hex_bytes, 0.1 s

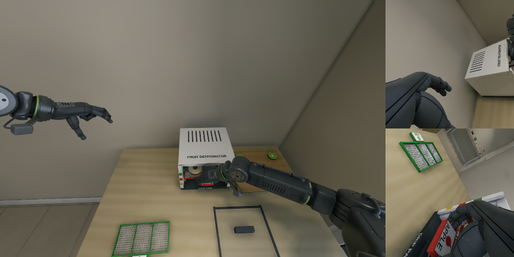R 66 599 308, -2 95 32, -100 -1 -3, 53, tips 12 5 104, 21 71 105, 6 71 106, -9 36 47, -18 35 43. L -311 296 333, 15 98 15, -68 21 -70, 77, tips 13 6 104, 20 -84 105, 5 -84 105, -8 -33 55, -18 -33 50. Base. Camera 718, 0 67 74, 100 0 0

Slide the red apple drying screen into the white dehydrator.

7E87FC8057EB7897FB87580080080080180880C8008008008008008008008008008008008008008008000C8800800800800800800800800800800800800800800800800800800
